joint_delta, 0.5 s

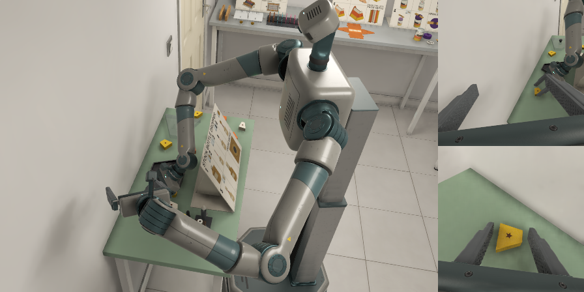R joints 71 11 -125 88 7 -53 -70, 676 31 35, 69 25 -68, 33 -94 -1, 66. L joints 46 51 -15 92 -75 82 -51, 669 324 459, 34 -81 -48, -94 -32 -12, 128. Torso joints 927. Base. Camera 522 1122 1350, -10 -73 -67, -99 9 5

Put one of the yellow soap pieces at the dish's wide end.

R489502510494493497490475 L499500500500500500499500 B500500500
